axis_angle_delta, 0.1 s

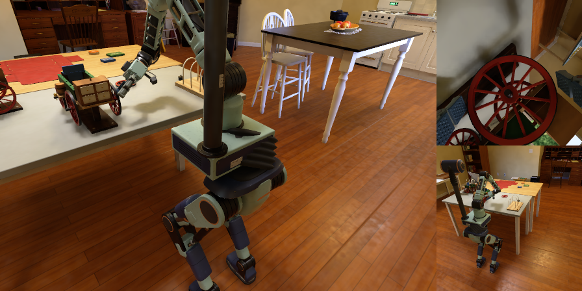R 430 215 897, -31 79 -52, -86 -1 50, 138. Base. Camera -563 545 1320, 63 -56 -54, -65 -76 3

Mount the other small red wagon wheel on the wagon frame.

position: 0.0 -0.1 0.1
